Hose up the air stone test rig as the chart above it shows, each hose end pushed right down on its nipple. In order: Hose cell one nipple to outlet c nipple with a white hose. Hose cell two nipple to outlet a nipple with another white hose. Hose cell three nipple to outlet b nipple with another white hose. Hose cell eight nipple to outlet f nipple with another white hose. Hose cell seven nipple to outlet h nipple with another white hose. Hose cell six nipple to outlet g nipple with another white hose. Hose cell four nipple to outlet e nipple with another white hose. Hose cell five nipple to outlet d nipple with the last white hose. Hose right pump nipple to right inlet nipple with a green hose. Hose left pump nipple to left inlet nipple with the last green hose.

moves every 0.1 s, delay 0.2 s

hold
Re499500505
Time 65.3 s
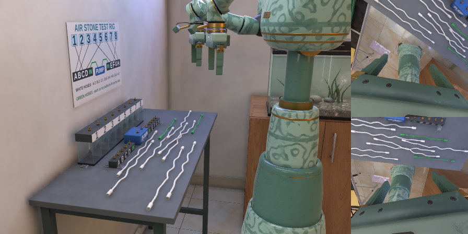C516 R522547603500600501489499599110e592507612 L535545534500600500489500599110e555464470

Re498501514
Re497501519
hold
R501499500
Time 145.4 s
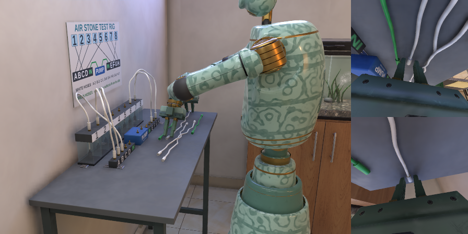C516 R521626704512587549403500523022e575561713 L492626596481586454592500461022e509562551

hold
R500499500500500500478 L500499500500500500478
hold
hold
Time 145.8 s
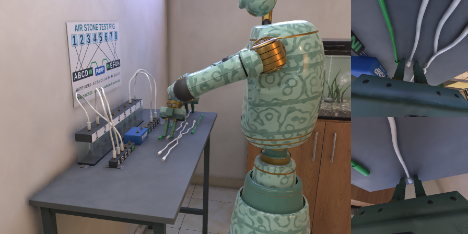C516 R521626704512587549403500523022e575561713 L492627596481586454592500461016e510563551

hold
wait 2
R500494498499501502500 L501494500503499501500
R500488497497503505500 L501488501505497501500
R499480496495506508500 L500480503509495502500
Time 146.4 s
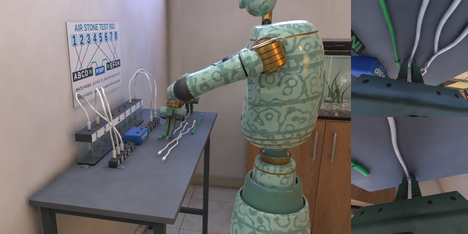C516 R521626704512587548403500523010e575561713 L492627596481587454592500462010e510563551

R497475494493509510500 L500474504512493502500
R495475491491510512500 L497473503515491503500
R494479488490510513500 L495476502516490503500e493495476
R493484486490510513500 L493480501516490503500
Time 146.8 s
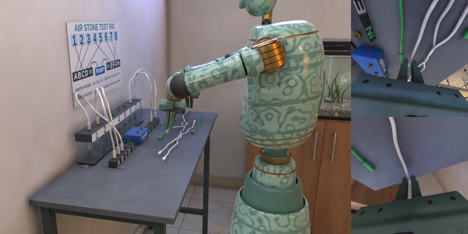C516 R520617702504591540406490533010e578557716 L492618598481592466595509470010e506559546

R492487485491511513500 L491482500515491503500
R492488485491511513500 L490483499516491503500
R492489485490511513500 L490484499516490504500
R492488485490510514500 L490483499516490504500
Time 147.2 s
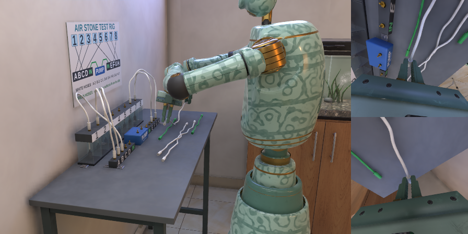C516 R516611696491596527416478549010e582554719 L488609598479597485597519487010e504557535

R491488485490510514500 L490482500516491503500
R491488485491510513500 L490482499516491503500
R491487485491511513500 L490483499516490504500
R491487485491511513500 L489483499516490504500
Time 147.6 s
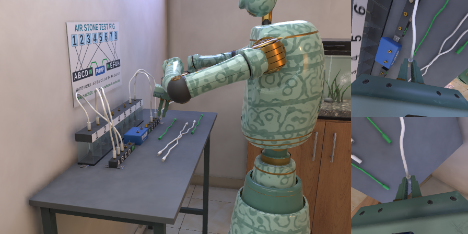C516 R512605689474595515432471567010e587553721 L483601598474596507596525508010e505558522

R492487485490510513500 L490482499516491503500
R492487486490510514500 L490481499516491503500
R492487486490511514500 L489481499516490504500
R491486486491511513500 L489482499516490504500e509510484
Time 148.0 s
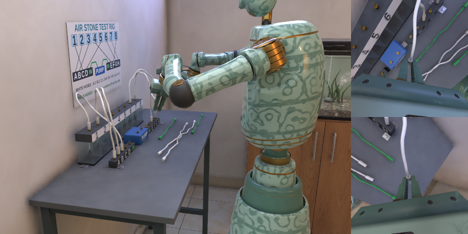C516 R509600683460591508447470579010e589553722 L479595597468592523593526526010e506560516

R491486486491510513500 L489481499516491504500
R491486486491510514500 L489481499516491504500
R492487487491511514500 L489481499517491504500
R491488486491510513500 L487484502516491504500
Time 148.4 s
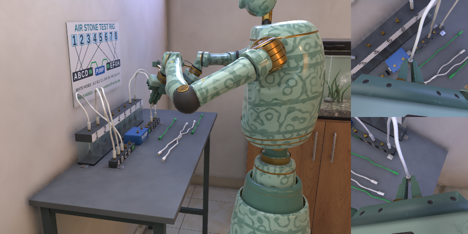C516 R505595677443582503466473590010e592553722 L475587597459583538587523544010e510563509

R490492485491510513500 L483487506516490504500
R486499485491510513500 L475495516515491503500
R484505485492509512500 L468503525515491503500
R483510484492509511500 L463508532515491504500
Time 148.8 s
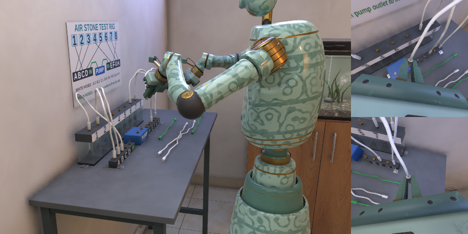C516 R501591671429570503485481597010e592557721 L468581599448570549578515561010e513566505

R482513482492509511500 L461511534514492504500
R481516480493508511500 L464511532512493504500
R480518476494507509500 L469510528510494503500
R477521471496505507500 L478508520507496502500
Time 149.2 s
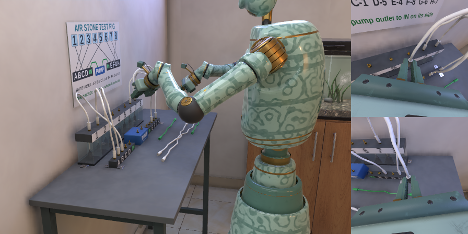C516 R493595664419559505500492600010e588568715 L452585612439557556570505572010e514573516

R475523467497504505500e477529466 L486506513504498501500
R473523468498503504500 L492504508
R473521472 L495503506
R476516482499500501500
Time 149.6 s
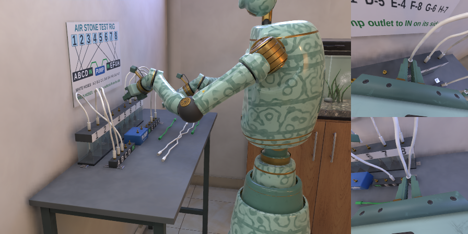C516 R483605652414551508508499600010e581582702 L443588619435550557566500575010e514576526

R481510491 L499500501
R488505498
R494503500
R498501500
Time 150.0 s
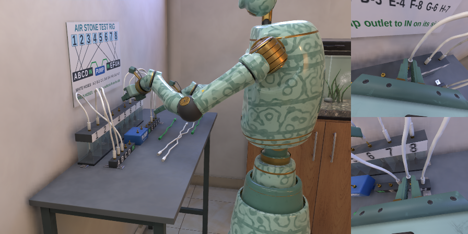C516 R474611645414550508509500600010e573587692 L442589621435550557566500575010e514575528

hold
hold
R500502500 L501503500
R500505500 L501505500
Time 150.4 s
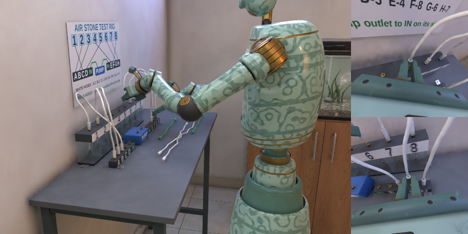C516 R473611645414550508509500600010e572587691 L442589621435550557566500575010e514575528

R500506500 L501506500
R501505500 L500505500
R501508500 L500507500
R501511500e500501500 L501510500
